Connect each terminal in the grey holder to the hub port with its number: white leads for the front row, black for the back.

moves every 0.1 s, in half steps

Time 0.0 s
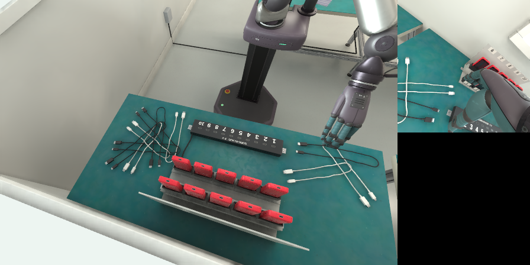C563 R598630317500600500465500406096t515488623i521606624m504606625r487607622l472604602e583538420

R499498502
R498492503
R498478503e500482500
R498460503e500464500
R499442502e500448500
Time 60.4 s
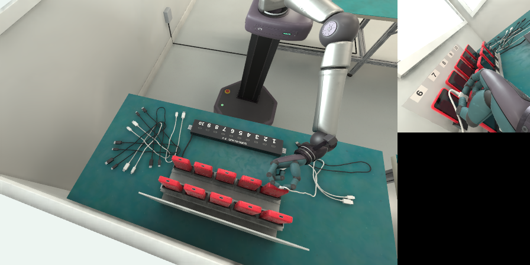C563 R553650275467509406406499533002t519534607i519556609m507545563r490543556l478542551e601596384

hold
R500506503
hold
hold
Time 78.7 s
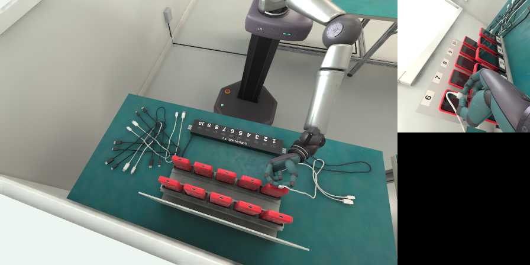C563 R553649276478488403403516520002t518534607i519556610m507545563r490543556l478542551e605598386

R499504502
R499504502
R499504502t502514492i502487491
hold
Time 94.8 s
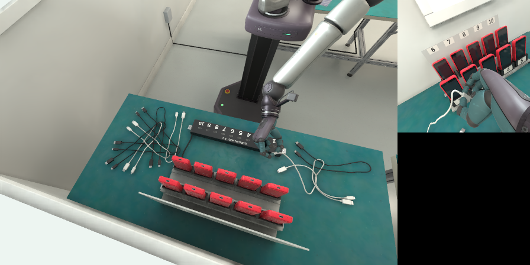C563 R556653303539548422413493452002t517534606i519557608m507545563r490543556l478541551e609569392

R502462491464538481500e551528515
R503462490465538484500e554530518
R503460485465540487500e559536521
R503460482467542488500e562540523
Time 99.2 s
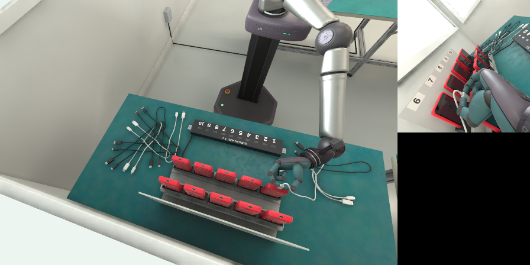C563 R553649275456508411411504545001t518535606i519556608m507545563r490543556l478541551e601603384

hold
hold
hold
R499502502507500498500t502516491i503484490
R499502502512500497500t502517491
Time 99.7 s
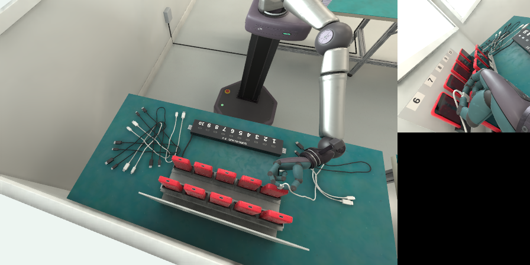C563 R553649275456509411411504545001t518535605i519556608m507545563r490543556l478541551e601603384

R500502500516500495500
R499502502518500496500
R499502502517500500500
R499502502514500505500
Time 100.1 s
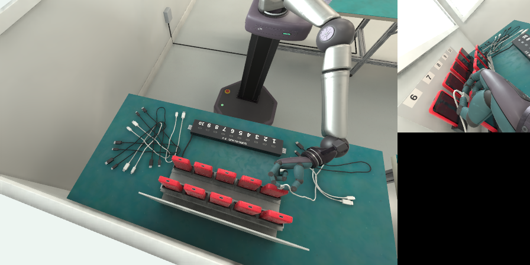C563 R553649274456518412411501545001t518535605i520556608m507545563r490543556l478541551e601600384

R499504502504492505500
R498504503496488502500
R496504505491494496500
R496504505493506490500
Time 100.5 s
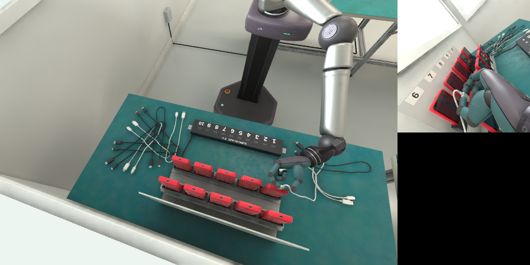C563 R553649274459517410409500541001t518535605i520556608m507545563r490543556l478541551e602598384

R498506503497516488500
R498504503504520488500
R496504502510510493500
R496504502512496497500r500501499
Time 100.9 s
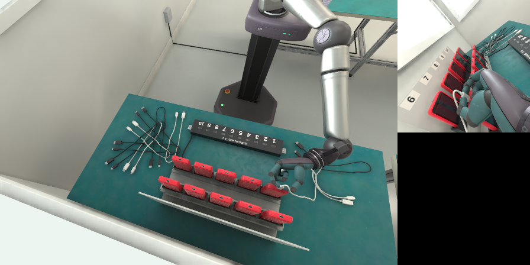C563 R553649274453520414413504548000t518535605i520556608m507545563r490543556l478541551e598601384

R498506503512484504500e522472504
R499506504508480509500
R499506504503490512500
R499506504497502510500
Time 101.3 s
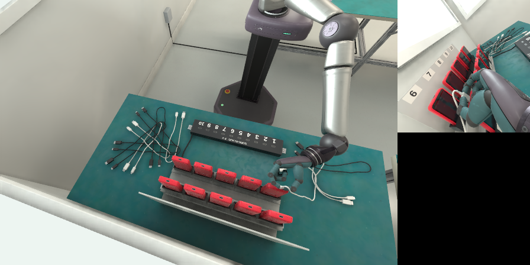C563 R553649274459522411409499542000t518535605i520556608m507545563r490543556l478541551e601597384

R499508504495508504500
R498506506494508495500
R498506506
hold
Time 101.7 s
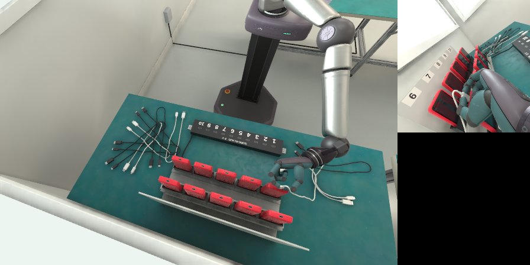C563 R553649274456520412411501545000t518535605i520556608m507545563r490543556l478541551e601600384

hold
R498506503
hold
hold
R498506503499500492500t502518490i503482488
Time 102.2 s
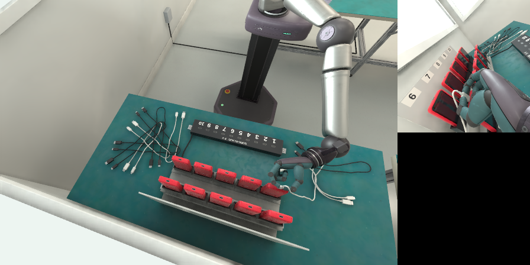C563 R553649274456520412411501545000t518535605i520556608m507545563r490543556l478541551e600600384

R496504505497498483500t502519490
R496504505499492482500
R496506505499486484500
R496506505498494486500
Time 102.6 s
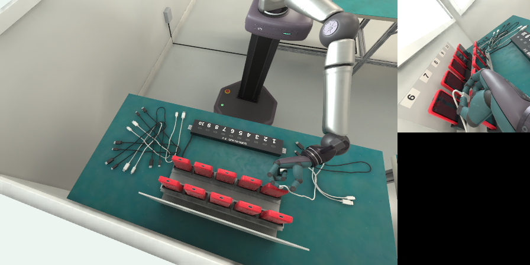C563 R553650274460522411410508542000t518535605i519556608m507545563r490543556l478541551e601594384

R496506505498502486500
R498506503503498490500
R499506502509488494500
R500506500512494504500
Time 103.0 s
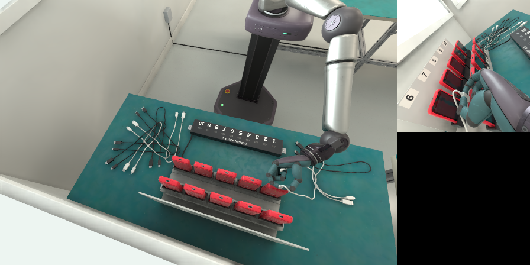C563 R552650274463525410410513541000t518535605i519556608m507545563r490543556l478541551e601591384

R503506502511510513500
R504508501504526518500
R505508504494530518500
R502510507487516511500
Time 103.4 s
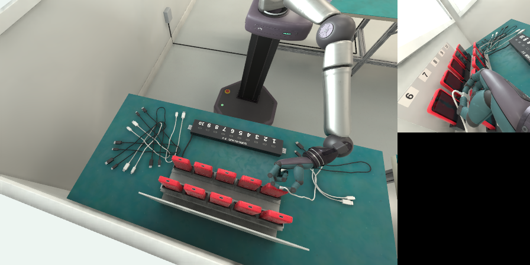C563 R553650273455525414412505547000t517535605i519556608m507545563r490543556l478541551e598599383

R502510511482494504500
R497510510484476495500
R496510509488468486500e546432512
R494510508496484482500
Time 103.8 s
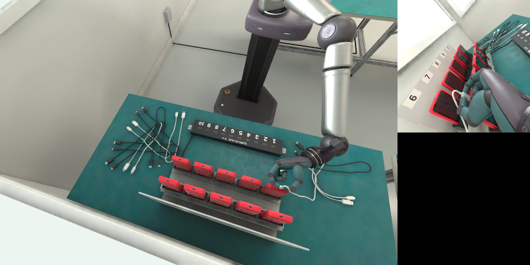C563 R553650274460517410409509541000t517535605i519556608m507545563r490543556l478541551e601596384

R495510506506504482500
R496508505510514490500
R500508503509512502500
R500510503507506508500
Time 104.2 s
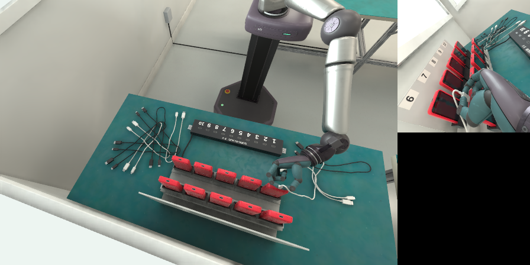C563 R552650274460522411411513543000t518535605i519556608m507545563r490543556l478541551e601594384

hold
hold
hold
hold
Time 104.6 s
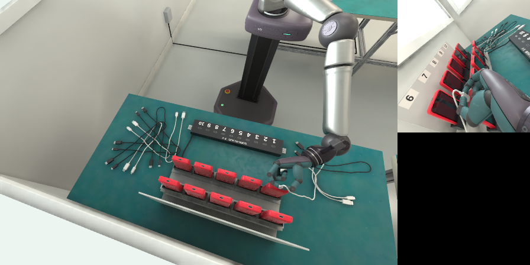C563 R553650274458522412411509544000t518535605i519556608m507545563r490543556l478541551e600596384

R500510503508500499500
R500510500516498499500
R502510501515490506500
R500510503508484513500
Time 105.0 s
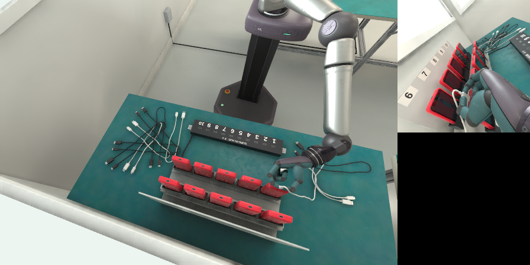C563 R553650274460527412410506543000t518535605i519556608m507545563r490543556l478541551e600595384

R504512505497492515500
R502512507486508512500
R502512507480520503500
R500512507480526493500
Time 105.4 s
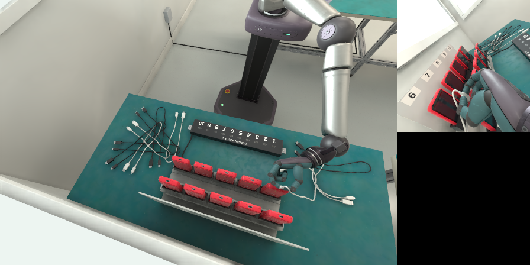C563 R553650274456519412411503545000t518535605i519556608m507545563r490543556l478541551e601599384

R497512508487512483500
R495512506495496479500
R494512505507480480500
R496510502515474486500
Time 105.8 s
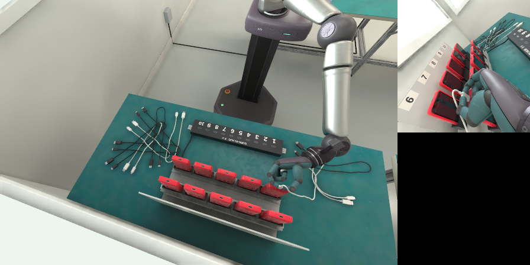C563 R552650274459521411411512544000t518535605i519556608m507545563r490543556l478541551e600597384

R499510502519486494500
R502510501519502504500
R502508504508510509500
R502508507496510509500
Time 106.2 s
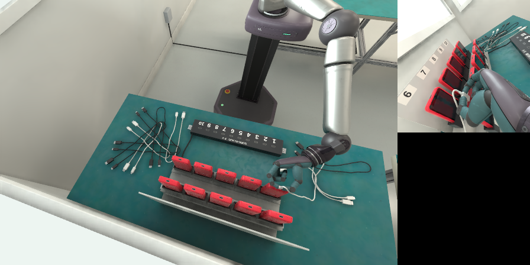C563 R553651274460528413410508543000t518535605i519556608m507545563r490543556l478541551e599593384

R501508506491506506500
R501510506
hold
hold
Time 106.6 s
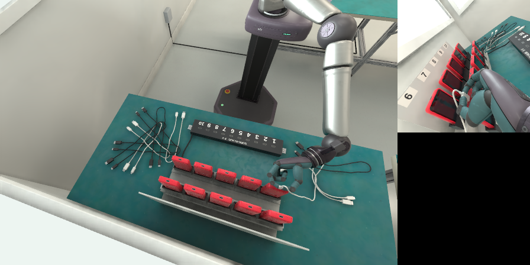C563 R553651274458524412411508545000t518535605i519556608m507545563r490543556l478541551e600596384

hold
R499504504
R499500502t502518490
R499498502t501513494i502488492m500499502r500499502l501500501
Rt500502500i500501497m500500506r500498506l500499503
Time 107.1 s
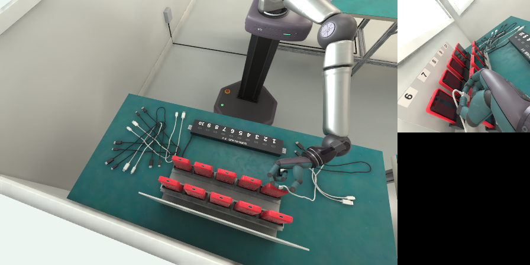C563 R553651274458524412411508545000t518535605i520556608m507545564r490543556l478541551e600596384

Rt500494501i499510499m500498508l501497506
Rt499492502i497510500m500499508l501498507
Rt499491502i498509501r500500502
Rt500496500i499503500m500500503r500500502
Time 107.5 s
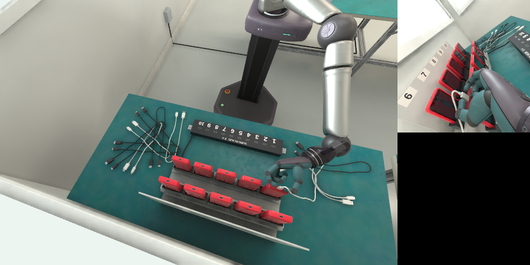C563 R553651274458524412411508545012t517528607i518567608m507543573r490542562l479539558e600596384

Rt500499499r500500502
Ri500499500r500500502
hold
Rr500499501
Rr500499501
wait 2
R506494512r500500501
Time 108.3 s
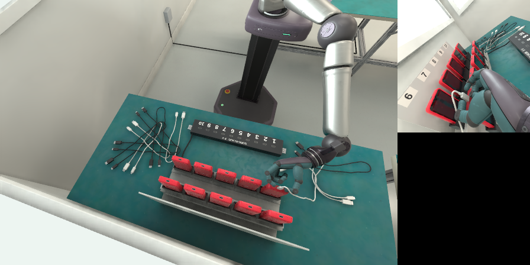C563 R553651274458524412411508545013t517527606i517567608m507543574r490540565l479539559e600596384

R512488521e527482507
R525476533e541462512
R537462537
R547450534
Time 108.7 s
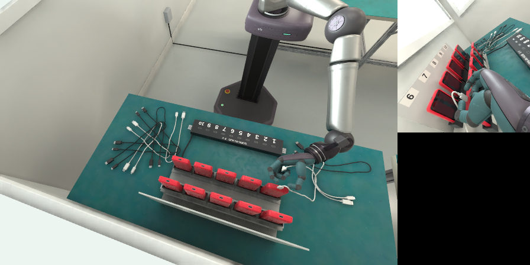C563 R556649277458524412411508545013t517527606i517567608m507543574r490540566l479539559e605591386

R548444526
R535456516
R520472510
R508488506
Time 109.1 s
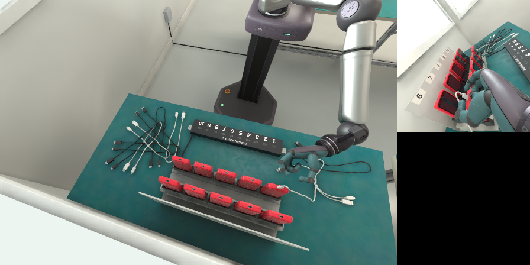C563 R562642280458524412411508545013t517527606i517567608m507543574r490540566l479539559e609584388

hold
hold
hold
R500482507507490498500
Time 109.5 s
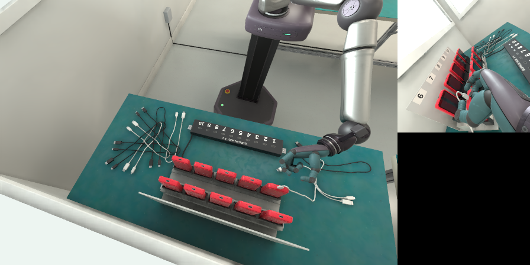C563 R562641280458524412411508545013t517527606i517567608m507543574r490540566l479539559e609583388

R499468512514478495500
R498460516522466494500
R496464519528460493500
R496472519530458493500
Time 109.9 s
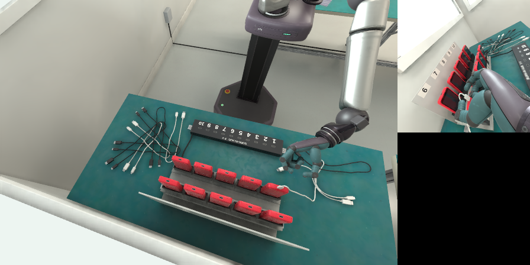C563 R563637282474534410405507530013t517527606i517567608m507543574r490540566l479539559e610571392

R497478520532456494500
R500484520532456497500e481422529
R500488520533456499500
R500494520532456501500
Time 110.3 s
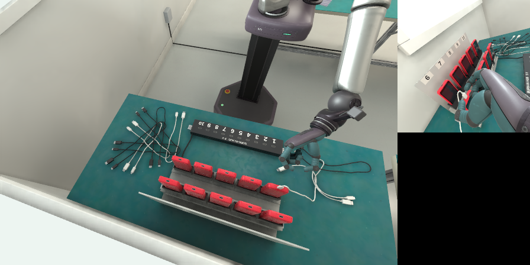C563 R564635284495550413401505509013t517527606i517567608m507543574r490540566l479539559e607558397

R499498519533456502500
R499502519532454504500
R500504517532454507500
R501508518531454508500
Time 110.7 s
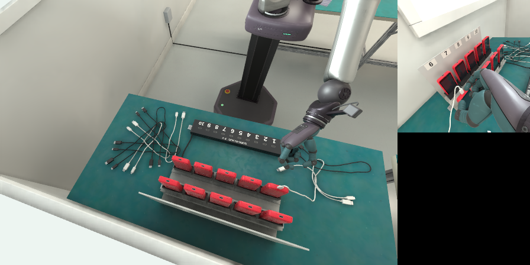C563 R565636287513564424401503486013t517527606i517567608m507543574r490540566l479539559e601550399

R503510517531456508500
R501514516530456510500
R501514516531456513500
R502516514529456514500
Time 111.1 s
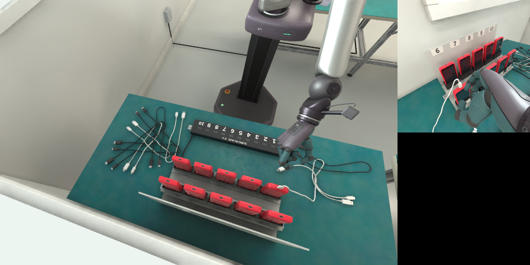C563 R566639290524576440407502464013t517527606i517567608m507543574r490540566l479539559e591545400

R503518512528456516500
R503518512527456517500
R503520512526454519500
R503522512525454521500
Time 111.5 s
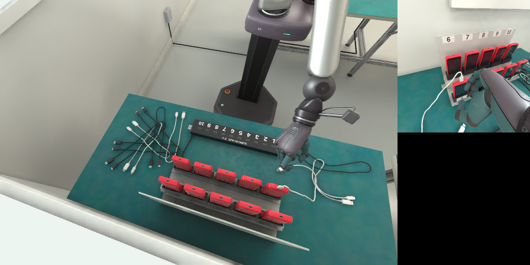C563 R567643292529586458417500444013t517527606i517567608m507543574r490540566l479539559e577543400

R504522511523454522500
R504524511522456524500
R507524510521456525500
R506526512520456527500
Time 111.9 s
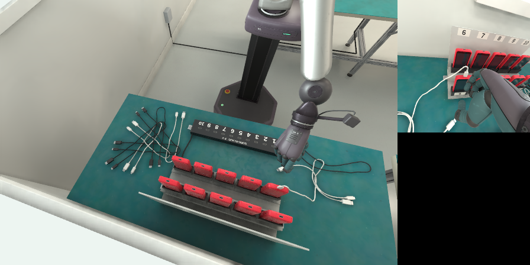C563 R567647294525593475432499427013t517527606i517567608m507543574r490540566l479539559e565545399

R507528510519456529500
R507528510516456529500
R507530510516456529500
R507530510513456529500e487522488
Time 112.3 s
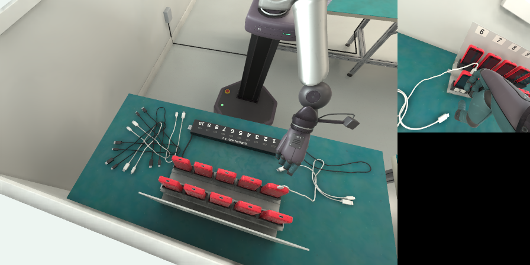C563 R568652295515598488451497413013t517527606i517567608m507543574r490540566l479539559e559549397

R507530510512456531500
R509532512511456533500
R509532512508456533500
R509532512505456534500
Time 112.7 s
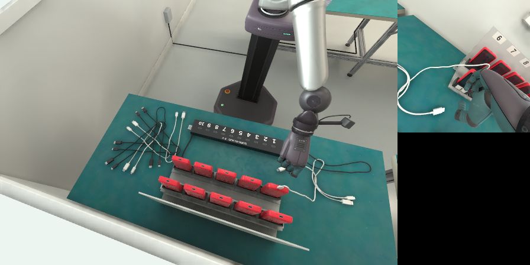C563 R569657297500600495473496404013t517527606i517567608m507543574r490540566l479539559e558552396

R509532512502456534500
R508534513501458533500
R506534512500458534500
R506534512498458533500
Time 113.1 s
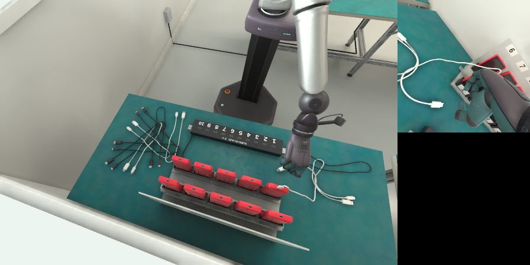C563 R570662298483598494496494400013t517527606i517567608m507543574r490540566l479539559e562553394

R506534509495458534500
R507534510492456534500
R506536512492458534500
R505546514492460531500
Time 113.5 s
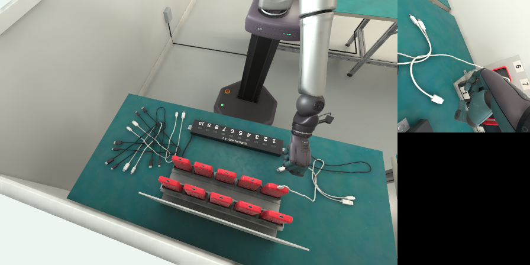C563 R570667299468594486520492402013t517527606i517567608m507543574r490540566l479539559e568554392

R503554512491466526500
R502542507493474517500
hold
R502508501
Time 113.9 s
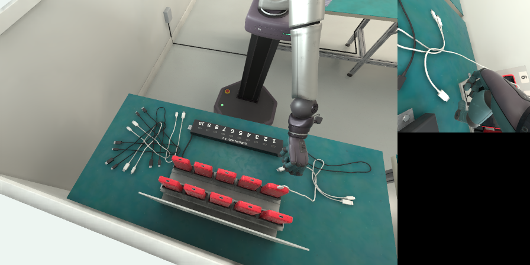C563 R570674300462590478533491406013t517527606i517567608m507543574r490540566l479539559e562559390

hold
hold
hold
R505504504494508511500t500499500i500501500
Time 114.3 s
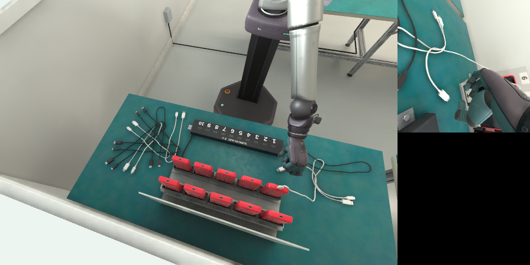C563 R570674300462590478534491406013t517527606i517567608m507543574r490540566l479539559e562560390

R511514506492516521500
R518526509490520530500
R517536510490524534500
R514544511491522533500
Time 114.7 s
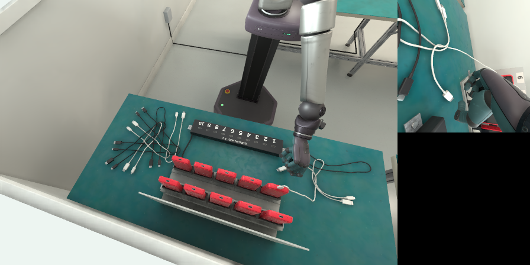C563 R572678300447582478525491404014t517526606i517568608m507543574r490540566l479539559e571563388

R513550509493520530500
R508550509
R505544506
R502532507
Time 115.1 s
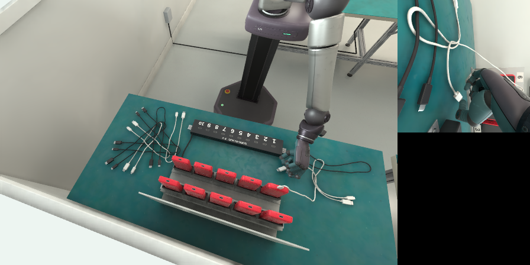C563 R573684301437576481519491402011t516529606i517568608m507543574r490540566l479539559e580572384

R501520506499502502500
hold
Rt501496501
hold
Rt501495501
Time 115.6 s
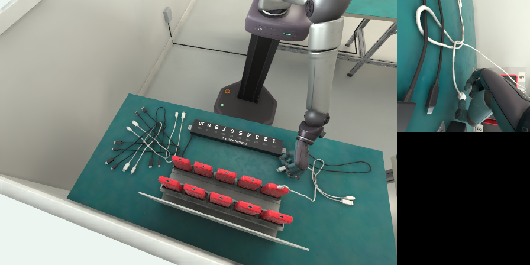C563 R573686301437575481519491402012t518528606i517568608m507543574r490540566l479539559e581574384

R498502506t500497501i500499500
R497510508500502500500t500501500i500497499m500500498r500500498l500500499
R497520510500504500500m500500497r500500497l500500497
Rt500502499i501497499m500500497r500500497e495522494
R497514508i500497499m500500497r500500497l501500497
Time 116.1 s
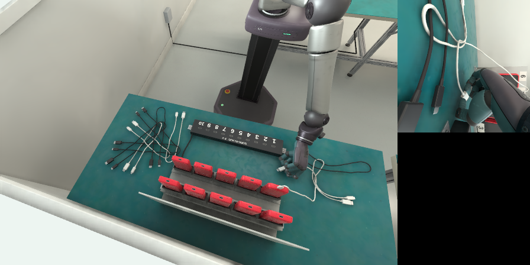C563 R573688302436575482517491402008t517531605i518565607m507543572r490540563l479539557e581576383

R496508505t501501500m500500497r500500497l501501498
Ri500498500m500500497r500500497l501501498
Rt502501501i500497500m500500497r500500497l500501498
Rm500500497r500501497l500500498
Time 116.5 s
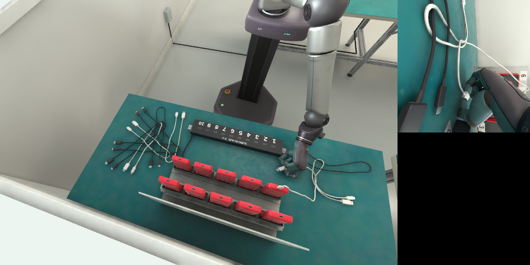C563 R573688302436575483517491402006t516532604i518563607m507543568r490540560l479540554e580576383

Rt502502501l500501498
Ri501497499m500501498
Rr500501499
Ri501496499
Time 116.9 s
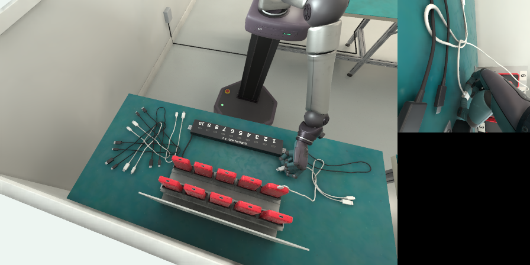C563 R573688302436575482517491402005t516533604i518563607m507544565r490541558l479541552e580576383

hold
hold
R498492503
R498480503
R498470503
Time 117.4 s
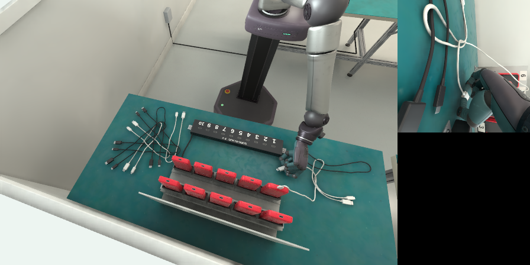C563 R573688302436575483517491402005t517533605i518562607m507544565r490542558l479541552e580576383

R498462503t501503500
R498458503
R499458502i500499500
R499466502t500501500m500500501r500500501l500500501
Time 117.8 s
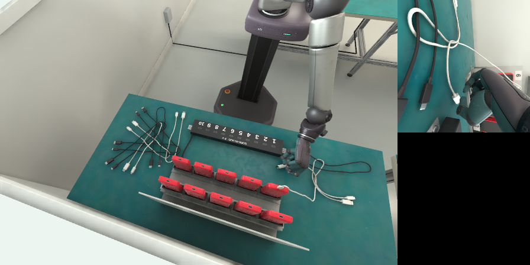C563 R573682302436575482517491402001t518535605i519559606m507544565r490542558l479541552e580571385

Ri500499500m500500502
Rt500502501i500497501m500499509r500498508l500498507
Rt500503501
Ri500496501
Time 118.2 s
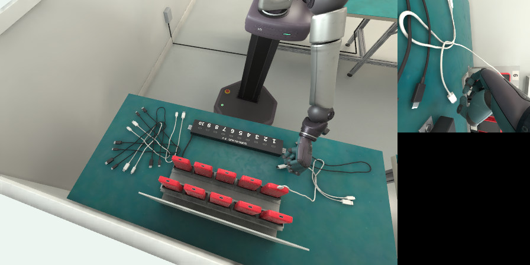C563 R573680302436575482517491402000t518537606i519557607m507543572r490540564l479539558e579569385

Rt499502500i500496500
Rt500503500i501495500
Rt500503500
Rt500504500
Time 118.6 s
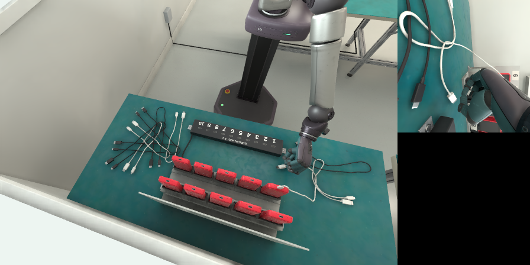C563 R573680302436575482517491402000t518540607i519553608m507543574r490540566l478539559e579569385

Rt500501499i500498499
Rt500502498i500497498m500500498r500501498l500500498
Rm500500497r500500497
Rt500501499i500498499l501500498
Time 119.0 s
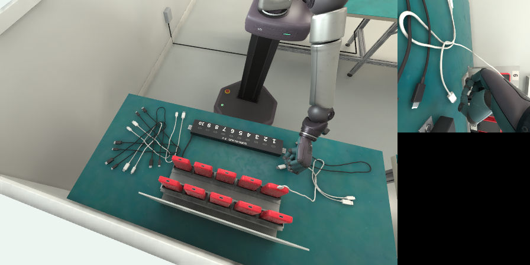C563 R573680302436575482517491402000t517540606i519552608m507543572r490540564l478539558e579569385

Rt500496501i499504500m499500500r500499500l501500500
Rt500490501i498512501m499500502r500500502l500500502
Rt500488500i498515500l500500502
Rt500489501m500500502
